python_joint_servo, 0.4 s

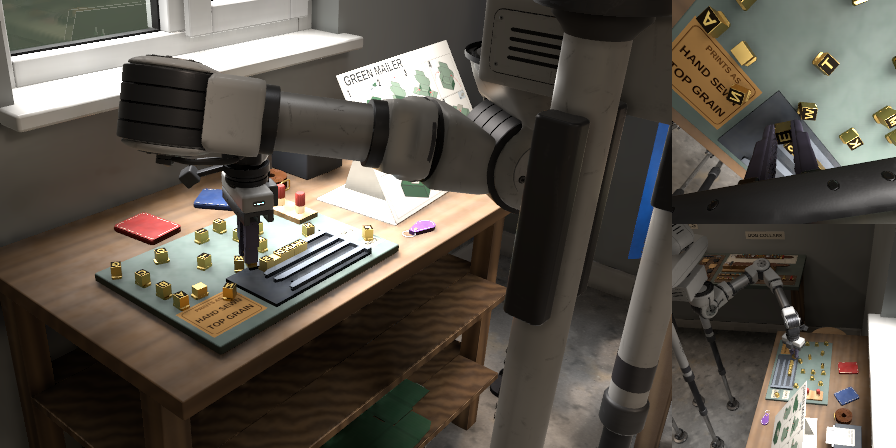R joints -57 101 106 117 88 71 -126, 674 7 66, 0 0 -100, 92 -39 0, 17. Torso joints 608. Base. Camera -117 678 618, 60 -67 -44, -73 -68 3
arm.servo_j([-0.988, 1.755, 1.850, 2.039, 1.530, 1.239, -2.193])
arm.gripper.move(0.017)
torso.move(0.608)
base.move(0.000, 0.000, 0.000)

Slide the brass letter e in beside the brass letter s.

arm.servo_j([-1.002, 1.745, 1.882, 2.062, 1.559, 1.215, -2.635])
arm.gripper.move(0.000)
torso.move(0.609)
